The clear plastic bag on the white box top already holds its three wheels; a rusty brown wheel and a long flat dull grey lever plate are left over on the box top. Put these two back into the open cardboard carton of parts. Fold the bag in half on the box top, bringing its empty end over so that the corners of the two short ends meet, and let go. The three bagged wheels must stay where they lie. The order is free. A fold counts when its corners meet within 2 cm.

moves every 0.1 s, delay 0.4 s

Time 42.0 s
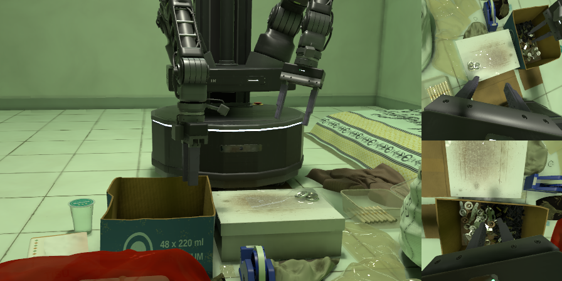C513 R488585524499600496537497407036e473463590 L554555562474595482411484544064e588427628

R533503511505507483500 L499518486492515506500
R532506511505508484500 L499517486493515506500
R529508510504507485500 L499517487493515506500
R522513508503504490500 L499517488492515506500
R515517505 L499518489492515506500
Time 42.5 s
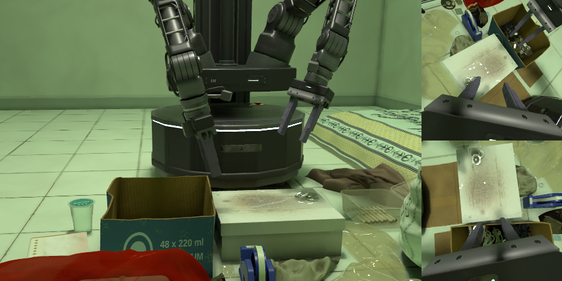C513 R504582530529596504523497403046e463464590 L554565554459589479430484569060e604444623

R508512502 L499520489493515505500
R502505501 L499522488493514505500
L499525487493514506500
L500528488493514506500
L499527490494513505500
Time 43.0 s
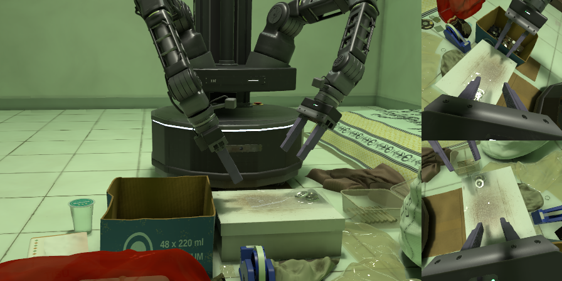C513 R517587535548587507513500401046e458472588 L553574547444581482455489588060e614465620

L500523492494511504500
L500513495496507502500
hold
L500500499
hold
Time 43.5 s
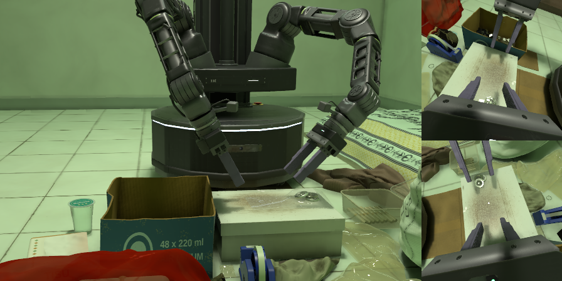C513 R518589535548587506513500401046e459473588 L552588541432572489481497598060e611491617

hold
hold
hold
hold
hold
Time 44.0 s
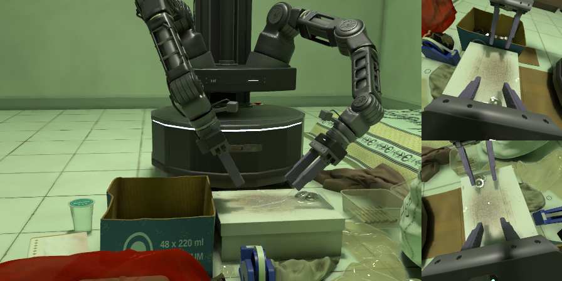C513 R518589535548587507513500401046e459473588 L552591540430571491488500599060e608497616

hold
hold
hold
hold
hold
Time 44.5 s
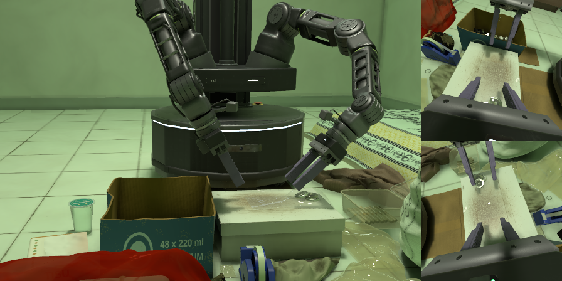C513 R518589535548587507513500401046e459473588 L552591539430571491488500599060e608497616

hold
hold
hold
hold
hold
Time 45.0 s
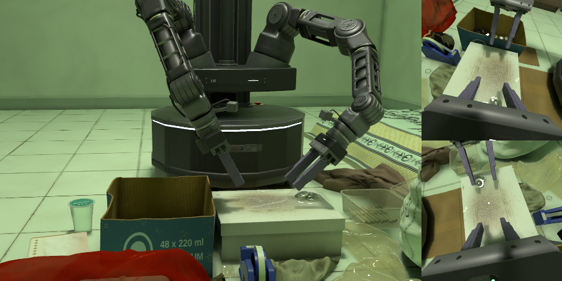C513 R518589535548587507513500401046e459473588 L552591539430571491488500599060e608497616

hold
hold
hold
hold
hold
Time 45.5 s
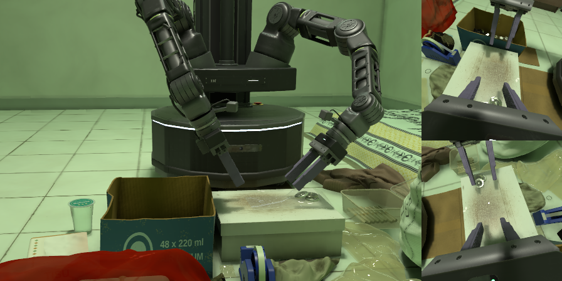C513 R518589535548587507513500401046e459473588 L552591539430571491488500599060e608497616

hold
hold
hold
hold
hold
